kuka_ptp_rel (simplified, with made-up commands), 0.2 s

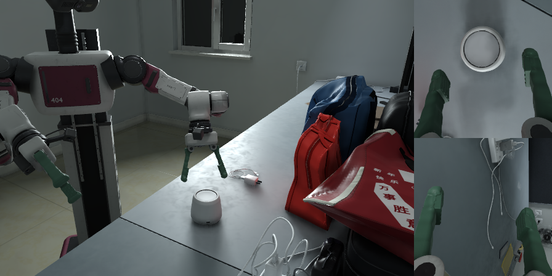R joints 49 0 80 -150 73 -84, 609 48 948, 62 57 -54, 67 -2 74, 100. L joints 19 62 97 -119 86 10, 470 377 866, 43 -2 -90, -3 -100 0, 100. Torso joints 664. Camera 1240 195 1291, -90 22 -36, 24 97 1

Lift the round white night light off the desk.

R: PTP_REL {A1 -0.08, A2 -0.01, A3 0.23, A4 -0.03, A5 0.11, A6 0.05}
L: PTP_REL {A1 -0.08, A2 -3.16, A3 -2.29, A4 -2.98, A5 -1.03, A6 -2.15}
